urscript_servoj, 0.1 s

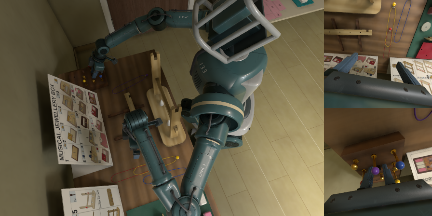R joints 83 5 -114 37 106 -42 1, 695 -61 55, 40 24 -88, -50 87 1, 26. L joints 66 82 -49 134 92 -102 71, 329 325 244, 13 5 -99, -35 94 0, 110. Torso joints 368. Base. Camera 155 563 1097, 11 -43 -90, -98 -21 -2
servoj([1.4489, 0.0887, -1.9896, 0.6451, 1.8512, -0.7305, 0.0101]) # right
rq_move(194) # right
servoj([1.1561, 1.4238, -0.8574, 2.3461, 1.6033, -1.7839, 1.2471]) # left
rq_move(0) # left
set_torso([0.368])
set_base([0.000, 0.000, 0.0000])

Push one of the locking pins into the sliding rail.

servoj([1.4378, 0.0784, -1.9840, 0.6226, 1.8521, -0.7293, -0.0013]) # right
